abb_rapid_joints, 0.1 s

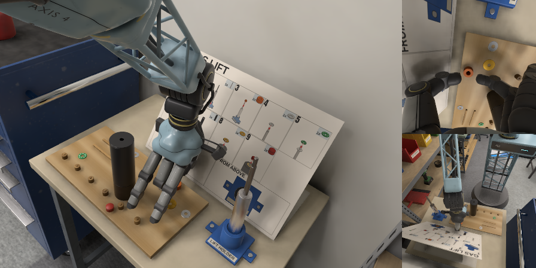R joints 39 66 40 89 -54 47 -170, 780 -159 805, 0 1 -100, -97 -23 0, 29, tips 0 -28 158, 30 123 158, 0 25 160, -30 125 156. Torso joints 562. Camera 414 -522 1393, 58 49 -65, 71 -69 11
MoveAbsJ [38.8,65.6,40.4,88.7,-53.6,46.7,-170.0], vmax, fine, tool0;
g_MoveTo 28.9;
Set_thumb [0.0,-27.6,158.1];
Set_index [30.3,123.4,158.2];
Set_middle [0.0,24.6,159.8];
Set_ring [-30.3,125.2,156.4];
Set_torso [561.5];

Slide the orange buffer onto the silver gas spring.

MoveAbsJ [38.3,66.6,39.6,88.7,-54.3,45.5,-169.1], vmax, fine, tool0;
g_MoveTo 28.5;
Set_thumb [0.0,-27.3,158.0];
Set_index [30.3,124.9,157.2];
Set_middle [0.0,24.4,160.0];
Set_ring [-30.3,125.1,156.5];
